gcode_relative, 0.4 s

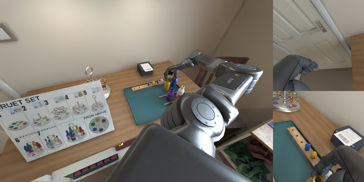R 193 -687 102, 0 34 -94, 100 1 0, 13, tips 15 31 124, 23 56 126, 6 61 125, -10 40 63, -21 39 57. L 565 210 459, 0 0 -100, -100 0 0, 96, tips 15 12 123, 21 -106 124, 4 -106 125, -13 -107 122, -28 -104 102. Base. Head -54 46. Camera 50 -68 605, 39 -56 -73, -81 -59 2

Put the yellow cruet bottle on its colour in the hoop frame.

T1 G91 G1 X8.2 Y3.6 Z47.7 A0.0 B0.0 C0.0 S0.0
T1 M100 (thumb) 0.7 2.1 -0.9
T1 M100 (index) -0.2 -1.2 -0.6
T1 M100 (ring) 0.1 0.1 -3.3
T1 M100 (little) 0.4 1.1 -2.4
T2 G91 G1 X0.2 Y-0.4 Z0.0
